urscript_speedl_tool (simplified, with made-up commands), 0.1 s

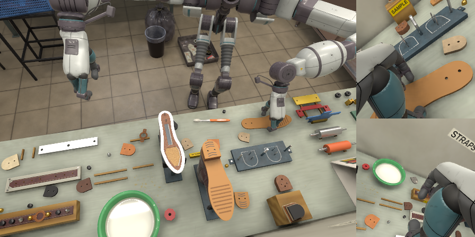R -251 533 425, 0 100 0, -7 0 -100, 30, tips 24 24 133, 24 93 135, 9 54 92. L 462 893 520, 0 100 1, -12 -1 99, 38, tips 22 -18 143, 22 -98 145, 8 -54 93. Base. Camera 909, 3 86 51, 100 -3 0

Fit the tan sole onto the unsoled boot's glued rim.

right: speedl(in_tool([0.000, 0.000, 0.000, 0.00, 0.00, 0.00]), a=5)
right: rq_move(192)
right: set_thumb([0.000, 0.000, 0.000])
right: set_index([0.000, 0.000, 0.000])
right: set_middle([0.000, 0.000, 0.000])
left: speedl(in_tool([0.002, -0.001, 0.026, 0.00, 0.00, 0.00]), a=5)
left: rq_move(173)
left: set_thumb([0.000, 0.000, 0.000])
left: set_index([0.000, 0.000, 0.000])
left: set_middle([0.000, 0.000, 0.000])
set_base([0.000, 0.000, 0.00])
